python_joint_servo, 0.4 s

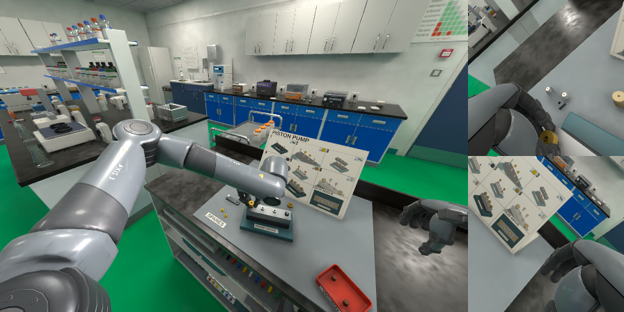R joints 51 103 -43 116 -95 59 -143, 516 -281 224, 0 0 -100, 100 0 0, 57, tips 17 10 124, 27 83 125, 6 84 125, -16 84 121. L joints 93 55 -97 114 78 -94 150, 553 145 109, -2 -11 -99, -30 -95 11, 14, tips 18 -29 123, 25 -59 124, 6 -60 124, -13 -42 57. Torso joints 605. Base. Camera 134 35 583, 78 34 -52, 40 -92 0
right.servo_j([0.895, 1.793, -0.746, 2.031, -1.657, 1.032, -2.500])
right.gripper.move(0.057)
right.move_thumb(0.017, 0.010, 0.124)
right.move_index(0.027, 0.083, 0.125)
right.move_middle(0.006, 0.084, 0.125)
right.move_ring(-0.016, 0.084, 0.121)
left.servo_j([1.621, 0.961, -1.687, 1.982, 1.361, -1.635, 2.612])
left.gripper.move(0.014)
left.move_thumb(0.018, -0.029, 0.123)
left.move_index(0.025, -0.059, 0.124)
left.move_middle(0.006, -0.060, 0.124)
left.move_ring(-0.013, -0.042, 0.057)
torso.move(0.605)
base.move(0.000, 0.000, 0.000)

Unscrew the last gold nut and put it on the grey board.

right.servo_j([0.894, 1.795, -0.746, 2.032, -1.656, 1.030, -2.500])
right.move_index(0.027, 0.084, 0.125)
right.move_middle(0.006, 0.083, 0.125)
left.servo_j([1.613, 0.892, -1.645, 1.864, 1.533, -1.734, 2.864])
left.gripper.move(0.018)
left.move_thumb(0.018, -0.027, 0.123)
left.move_index(0.025, -0.062, 0.124)
left.move_middle(0.006, -0.063, 0.125)
left.move_ring(-0.013, -0.041, 0.057)
